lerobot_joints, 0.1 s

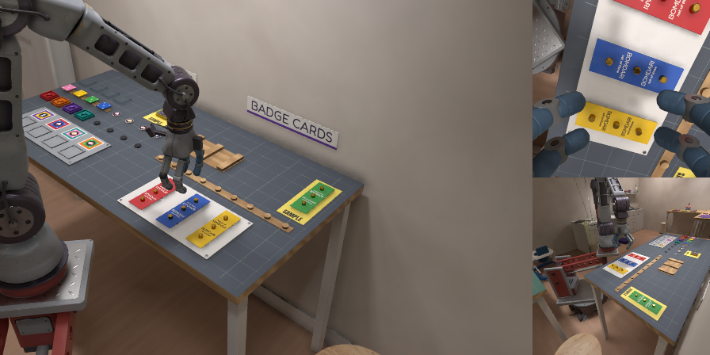R joints 73 4 127 1 49 -44, 429 -364 933, 1 0 -100, 88 -48 1, 59, tips 19 -37 139, 18 38 139, -18 38 139, -18 -38 139. Torso joints 300. Base. Camera -576 -355 1657, 80 -17 -58, -18 -98 5
{"j1.pos": 72.6, "j2.pos": 4.2, "j3.pos": 126.8, "j4.pos": 0.5, "j5.pos": 48.8, "j6.pos": -44.4, "grip.pos": 47, "thumb_x.pos": 18.7, "thumb_y.pos": -37.3, "thumb_z.pos": 139.0, "index_x.pos": 18.4, "index_y.pos": 37.9, "index_z.pos": 138.7, "middle_x.pos": -18.4, "middle_y.pos": 37.7, "middle_z.pos": 138.7, "ring_x.pos": -18.4, "ring_y.pos": -37.7, "ring_z.pos": 138.9, "t1.pos": 300.2, "forward.pos": 0.0, "left.pos": 0.0, "turn_left.pos": 0.0}

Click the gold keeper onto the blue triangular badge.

{"j1.pos": 72.3, "j2.pos": 6.2, "j3.pos": 124.6, "j4.pos": -0.1, "j5.pos": 49.0, "j6.pos": -43.7, "grip.pos": 47, "thumb_x.pos": 18.7, "thumb_y.pos": -37.5, "thumb_z.pos": 138.9, "index_x.pos": 18.4, "index_y.pos": 38.4, "index_z.pos": 138.8, "middle_x.pos": -18.4, "middle_y.pos": 38.1, "middle_z.pos": 138.8, "ring_x.pos": -18.4, "ring_y.pos": -38.3, "ring_z.pos": 138.5, "t1.pos": 300.2, "forward.pos": 0.0, "left.pos": 0.0, "turn_left.pos": 0.0}
